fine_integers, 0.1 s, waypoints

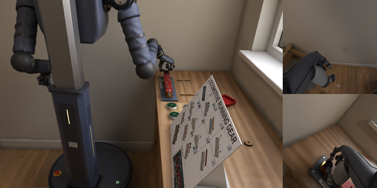R 369 -423 811, 1 0 -100, 38 -92 1, 9, tips 17 30 107, 21 63 108, 7 45 62, -10 43 56, -22 41 51. L 203 317 707, 0 0 -100, -70 -72 0, 10, tips 15 -29 124, 15 -64 126, 6 -44 74, -10 -40 66, -22 -39 59. Base. Camera -1017 -493 1418, 86 14 -49, 17 -99 1
36908,-42271,81140,30767,6142,100,938,1745,2977,10651,2080,6326,10831,660,4503,6243,-1004,4268,5579,-2165,4138,5105,20347,31741,70664,29068,-11819,0,1000,1484,-2897,12415,1501,-6420,12562,601,-4373,7446,-996,-4030,6597,-2164,-3882,5946,0,0,0

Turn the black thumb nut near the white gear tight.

36980,-42226,81105,30847,5871,65,1305,1542,2681,10647,1856,6656,10838,665,4426,6323,-1016,4293,5536,-2087,4025,5237,20364,31701,70661,29013,-11943,1,1003,1475,-2850,12424,1518,-6393,12473,594,-4351,7268,-1000,-4034,6613,-2131,-3905,5901,8,0,6
